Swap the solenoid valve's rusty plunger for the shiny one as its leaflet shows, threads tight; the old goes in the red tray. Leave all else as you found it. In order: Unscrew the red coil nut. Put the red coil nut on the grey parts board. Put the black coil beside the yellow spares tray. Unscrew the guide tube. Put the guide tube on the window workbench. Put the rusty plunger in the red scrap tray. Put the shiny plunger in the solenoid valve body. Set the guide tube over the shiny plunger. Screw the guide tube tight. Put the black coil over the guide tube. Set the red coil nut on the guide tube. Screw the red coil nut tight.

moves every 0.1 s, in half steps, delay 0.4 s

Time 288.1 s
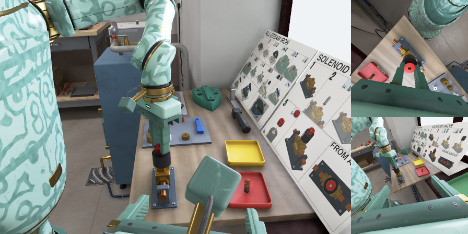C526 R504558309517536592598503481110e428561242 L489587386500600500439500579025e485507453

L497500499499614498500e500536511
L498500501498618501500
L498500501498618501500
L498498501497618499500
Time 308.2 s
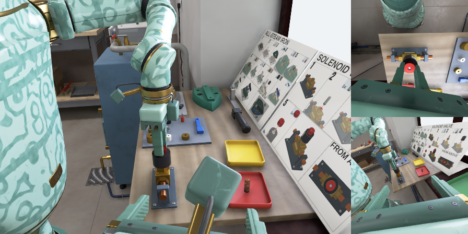C526 R504558308517536592598503481110e428561242 L489588386500600500529500596025e485514455

L498498501500608500500
L498498501498612501500
L499498503498612501500
L501498502499610498500e495532504
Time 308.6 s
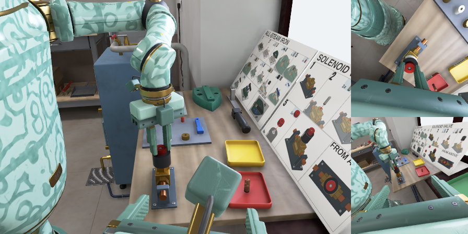C526 R504558308517536592598503481110e428561242 L489588386500600500591500543025e485521457

L501498502499612498500
L500498500497610499500
L500498500497610499500
L500498500497606499500
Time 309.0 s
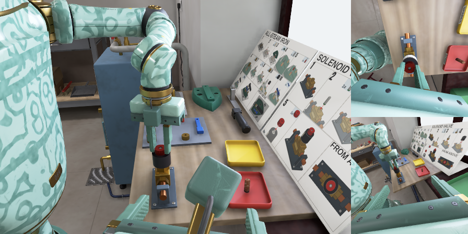C526 R504558308517536592598503481110e428561242 L489589386500600500593500463025e484526457

L500498500497592499500e492530501
L500498500497578499500
L500498500497564499500
L500498500497554499500
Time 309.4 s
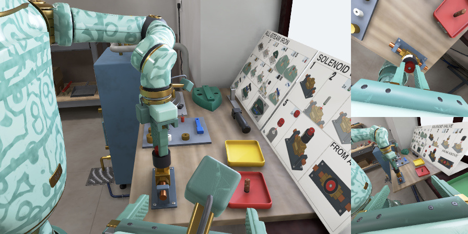C526 R504558309517536592598503481110e428561242 L488589386500600501534501406025e483533457

L500498500497546499500
L500498500498540501500
L500498500498534501500
L500498500498528501500
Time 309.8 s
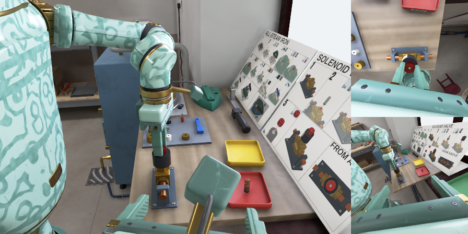C526 R504558309517536592598503481110e428561242 L489589386500600501480501402025e482538457

L500498500498518501500
hold
hold
L500498500498502501515
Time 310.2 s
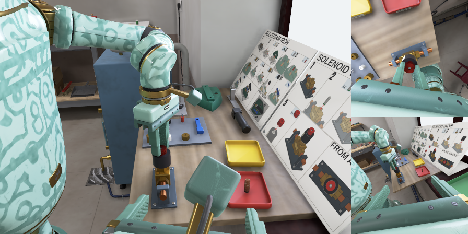C526 R504558309517536592598503481110e428561242 L489589386500600501448501415025e482540457

hold
hold
hold
hold
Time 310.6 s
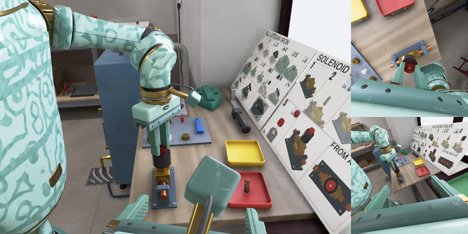C526 R504558309517536592598503481110e428561242 L489589386500600501442501419025e481540457

hold
L500484500
L500468500499500498503
L500444500498502496500
L502422499497502493519
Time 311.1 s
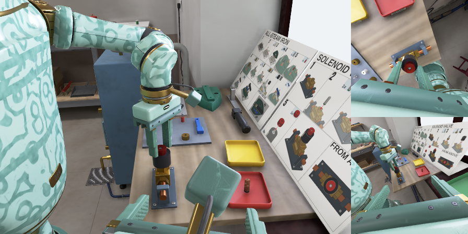C526 R504558309517536592598503481110e428561242 L489588386500600500441500419040e481540457

L503412497488502483500e502450514
L505412496483502475514e494464522
L507418497482504473500
L507430497481504478504
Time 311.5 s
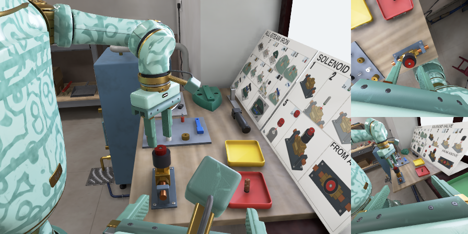C526 R504558309517536592598503481110e428561242 L489579386502600499440500420057e482535458

L503450497487502484500
L501472497492502491500
L501486497
hold
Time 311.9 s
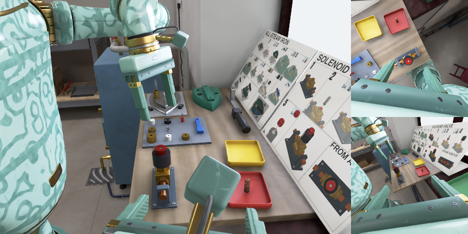C526 R504558309517536592598503481110e428561242 L490561385519597486439501421080e482526462

hold
hold
hold
hold
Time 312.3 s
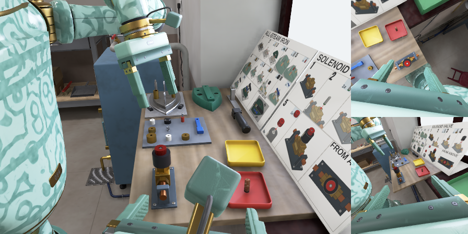C526 R504558309517536592598503481110e428561242 L491555384525595481438500422080e481523464

hold
hold
hold
hold
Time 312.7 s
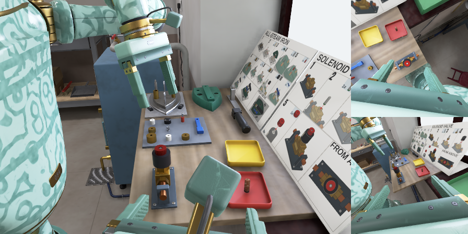C526 R504558309517536592598503481110e428561242 L491556384525595481438500422080e481523464

hold
hold
hold
hold
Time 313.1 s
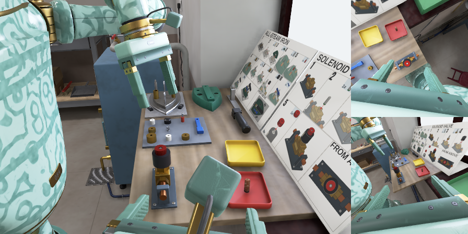C526 R504558309517536592598503481110e428561242 L491556384525595481438500422080e481523464

done
